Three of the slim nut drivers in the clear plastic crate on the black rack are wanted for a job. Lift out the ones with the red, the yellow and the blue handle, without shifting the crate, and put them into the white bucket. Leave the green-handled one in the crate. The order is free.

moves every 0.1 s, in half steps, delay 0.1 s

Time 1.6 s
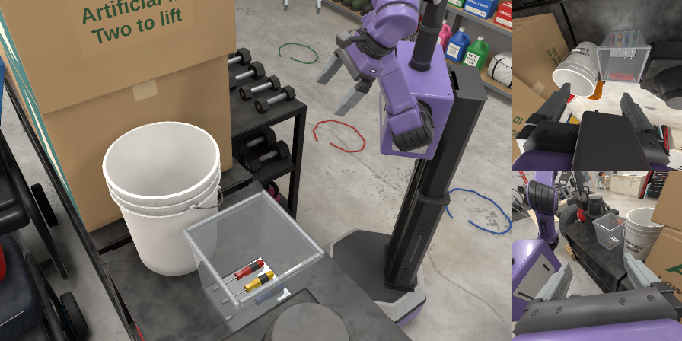C544 R535660601496541409400492501094e610667680 L536649461450587501526516405094e577649528

hold
R500494500 L500494500
R500482500e500482500 L500482500e500482500
R500468500e500466500 L500468500e500468500
R500462500e499460502 L502462501e498460501
R500472500e499470502 L502470501e498470501
Le499484502
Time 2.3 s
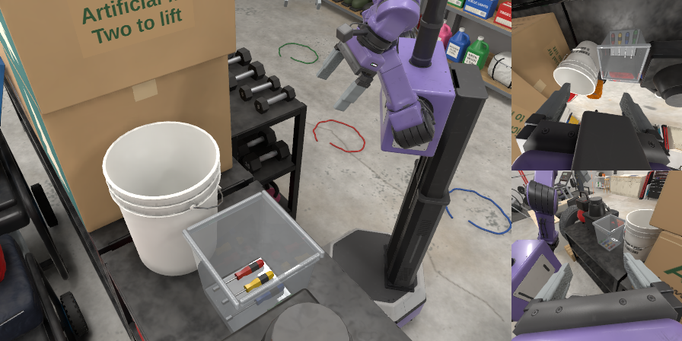C544 R535656601496541409400492501094e610663680 L536645461450587501526516405094e577645528

R500494500
R500498500 L498500499
hold
hold
hold
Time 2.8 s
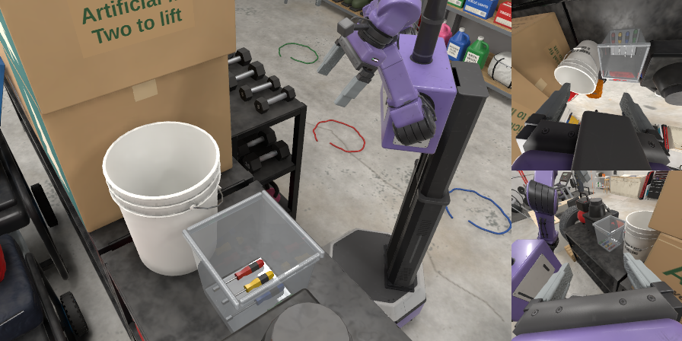C544 R535654601496541409400492501094e610661680 L536643461450587501526516405094e577643528

hold
L496504499502498499500
L486512498506492493500
L470526496514484487500
L454542496520476480500
L437560495526468472500e482502474
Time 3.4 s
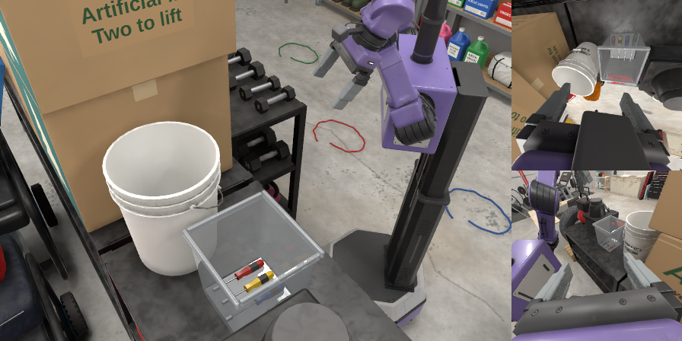C544 R535654601496541409400492501094e610661680 L535645460453588502530518406094e576643527

L422576498530458467500e480502468
L412590503531450461500e477504463
L404600509528444458500e470508457
L397608520525438455500e467512454
L392610531520434456500e465514451
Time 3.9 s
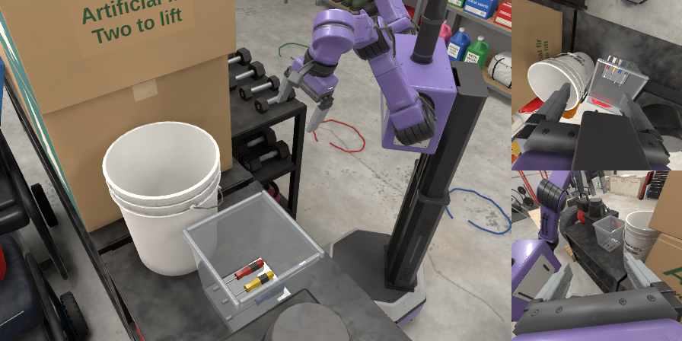C544 R535654601496541409400492501094e610661680 L517663461477597511565523428094e571644520

L389610545517432459500e464516449
L388604555511430466500e466518449
L389594565507430473500e468522450
L393580575505428481500e469522452
L397560582508428488500e473522453
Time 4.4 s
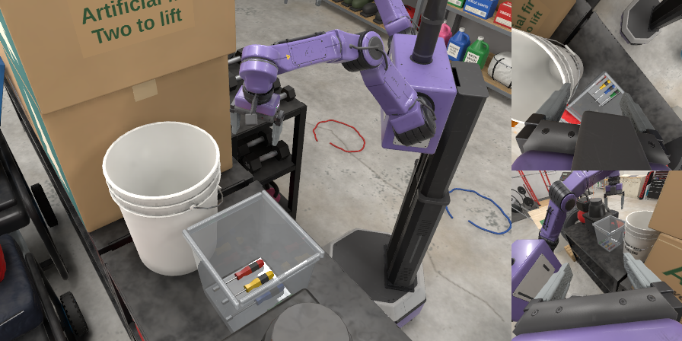C544 R535654601496541409400492501094e610661680 L494685471498599515595507470094e564648510

L402542586508428494500e477522456
L409522583510430501500e480520457
L417504577515432506500e483520462
L426488569518436509500e487518465
L435478557520440512500e490514468
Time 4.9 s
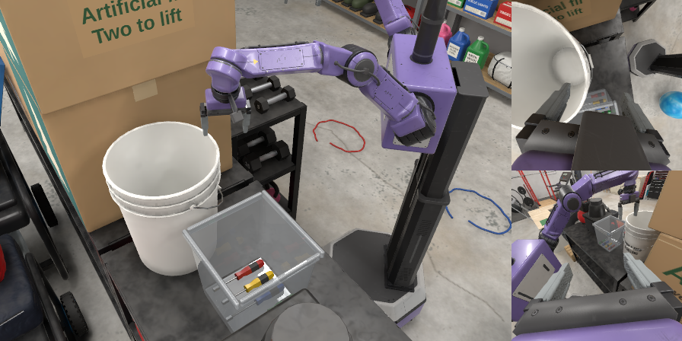C544 R535654601496541409400492501094e610661680 L475692487492598520598504520094e558652501

L446472548520448510500e493512473
L457470536518456509500e496510478
L466472526517466507500e496510482
L477478515513474506500e499506487
L487486509e500502492
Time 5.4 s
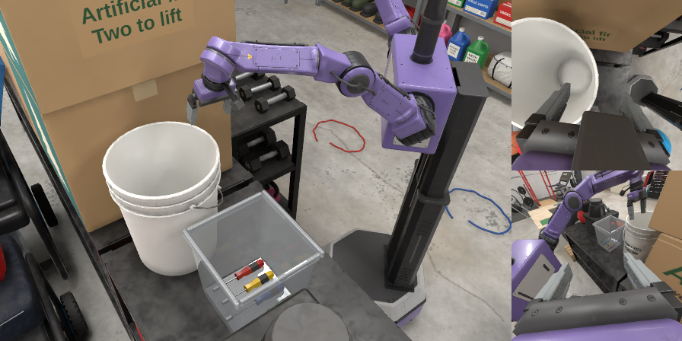C544 R535654601496541409400492501094e610661680 L465686496479594527585504552094e556655495

hold
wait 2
L500500500
hold
L500504500500500500460
L500518500501500498460
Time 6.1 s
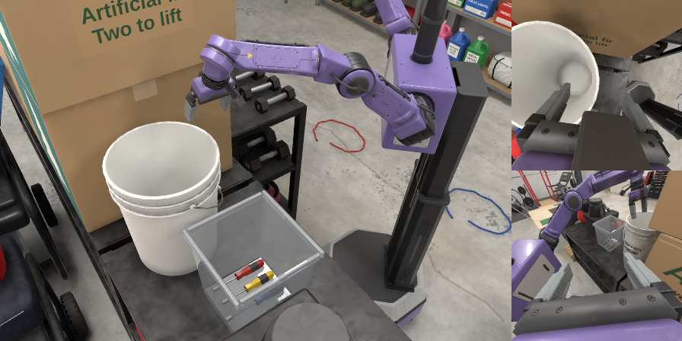C544 R535654601496541409400492501094e610661680 L463685497477593528583504556094e556656494

L499534502501500498463
L499552502499500496500
L499564504499500496500
L499572504500500494500
L499574502
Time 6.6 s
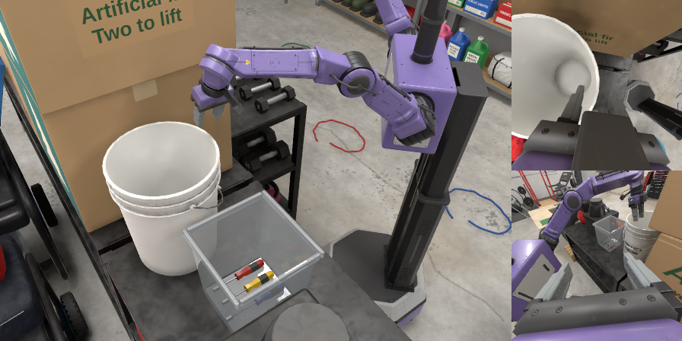C544 R535654601496541409400492501094e610661680 L463693497479593528583502556046e557655495

L499576502
L499574504501500498500
L499574504
L497572505
L497564503
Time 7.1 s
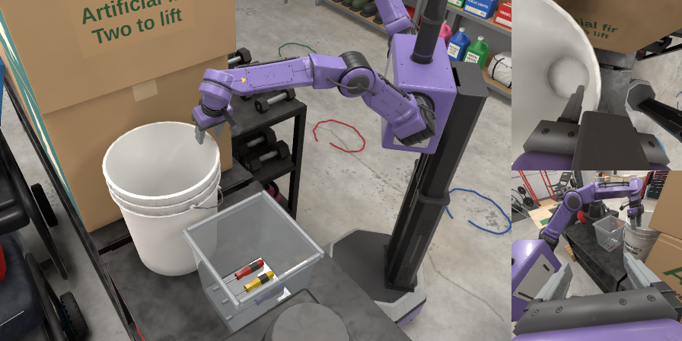C544 R535654601496541409400492501094e610661680 L463708498481594529583500556046e556655495

L497550503
L499532502
L501520502e497502510
hold
hold
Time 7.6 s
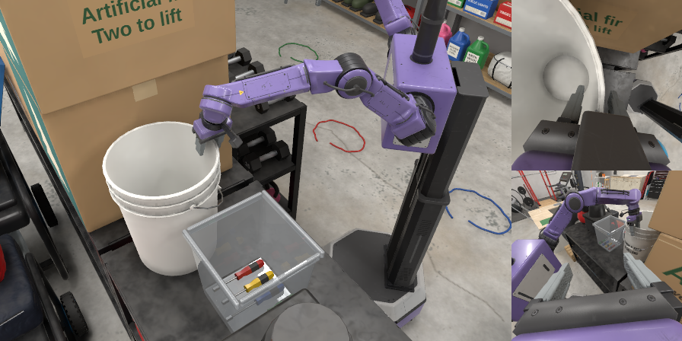C544 R535654601496541409400492501094e610661680 L462718498481594529583500556046e555657496

L500500500
L500500500500500500460
L501500498500500500460
L501498498500500500471
hold
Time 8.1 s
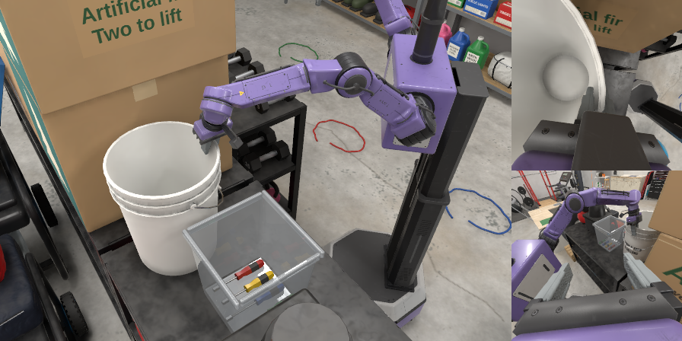C544 R535654601496541409400492501094e610661680 L462719499481594528583500556014e555657497

L501500502
Le500504477
Le501508457
Le502514440
Le501520436
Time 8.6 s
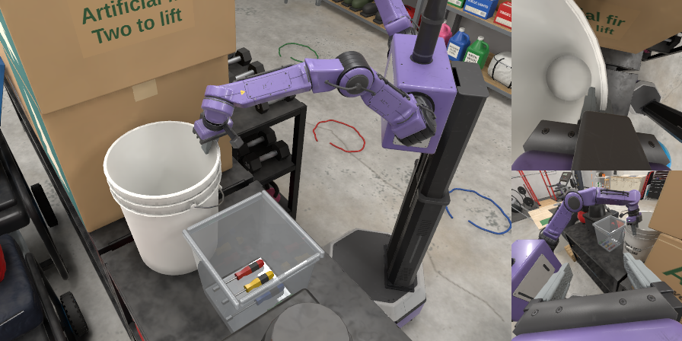C544 R535654601496541409400492501094e610661680 L462719498479594527583503556008e556656495

Le501526436
Le498530437
Le498534439
L503500503e495538441
Le494542445
